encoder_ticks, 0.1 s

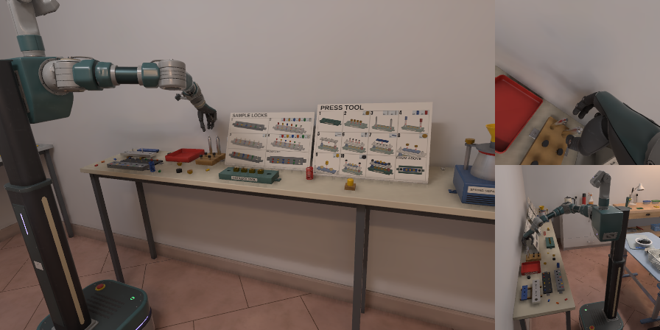R joints 82 63 -97 90 -118 46 -140, 623 -323 170, 0 -1 -100, 100 0 0, 40, tips 15 20 124, 23 74 125, 6 75 125, -10 40 66, -21 39 60. Torso joints 772. Base. Camera -666 -1184 457, 85 43 -31, 42 -90 -8
2984,2761,944,3070,706,2566,457,40,15,20,124,23,74,125,6,75,125,-10,40,66,-21,39,60,772,0,0,2048

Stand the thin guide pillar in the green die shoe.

2968,2729,944,3026,704,2546,454,40,15,19,124,23,74,125,6,75,125,-10,40,67,-21,38,59,772,0,0,2048
